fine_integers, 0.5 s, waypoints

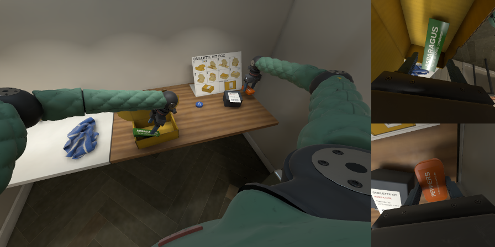R 744 -926 85, 1 -1 -100, -17 -99 1, 57. L 704 -135 110, 18 51 -84, -98 20 -9, 72. Camera 136 -48 717, 60 -32 -73, -48 -88 0
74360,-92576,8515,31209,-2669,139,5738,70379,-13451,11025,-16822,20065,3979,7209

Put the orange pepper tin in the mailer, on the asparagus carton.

74445,-92743,15244,31256,-2674,106,4999,70412,-13674,10929,-16821,20081,3978,7209
